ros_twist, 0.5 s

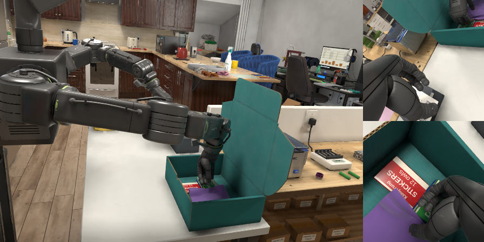R 573 -110 826, -1 -47 -88, 1 88 -47, 30, tips 12 18 104, 18 60 105, 3 61 105, -11 61 102, -23 63 92. L 487 212 962, 0 0 -100, -86 50 0, 30, tips 12 -18 104, 18 -61 106, 3 -60 106, -11 -61 102, -23 -63 92. Base. Camera 217 -854 1302, 30 90 -31, 95 -29 9

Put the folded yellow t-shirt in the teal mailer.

right_twist: {linear: {x: -0.005, y: 0.002, z: 0.097}, angular: {x: 0.33, y: -0.02, z: -0.08}}
right_gripper: {position: 0.030}
right_thumb: {thumb_x: 0.000, thumb_y: 0.000, thumb_z: 0.000}
right_index: {index_x: 0.000, index_y: 0.000, index_z: 0.000}
right_middle: {middle_x: 0.000, middle_y: 0.000, middle_z: 0.000}
right_ring: {ring_x: 0.000, ring_y: 0.000, ring_z: 0.000}
right_little: {little_x: 0.000, little_y: 0.000, little_z: 0.000}
left_twist: {linear: {x: 0.000, y: 0.001, z: 0.000}, angular: {x: 0.00, y: 0.00, z: 0.00}}
left_gripper: {position: 0.030}
left_thumb: {thumb_x: 0.000, thumb_y: 0.000, thumb_z: 0.000}
left_index: {index_x: 0.000, index_y: 0.000, index_z: 0.000}
left_middle: {middle_x: 0.000, middle_y: 0.000, middle_z: 0.000}
left_ring: {ring_x: 0.000, ring_y: 0.000, ring_z: 0.000}
left_little: {little_x: 0.000, little_y: 0.000, little_z: 0.000}
cmd_vel: {linear: {x: 0.000, y: 0.000}, angular: {z: 0.000}}
